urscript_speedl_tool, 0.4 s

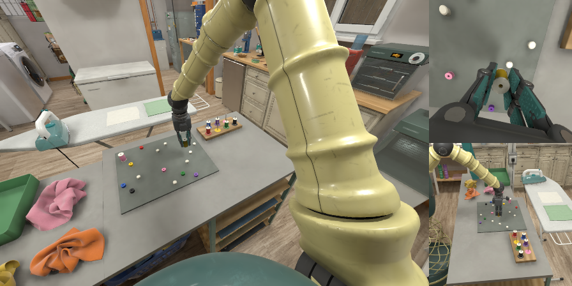R -154 512 617, 0 100 0, 94 0 33, 24. Base. Camera 626, 0 65 76, 100 0 0

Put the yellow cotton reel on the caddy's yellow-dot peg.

speedl(in_tool([0.134, 0.201, -0.040, 0.00, 0.00, 0.00]), a=5)
rq_move(253)
set_base([0.000, 0.000, 0.000])
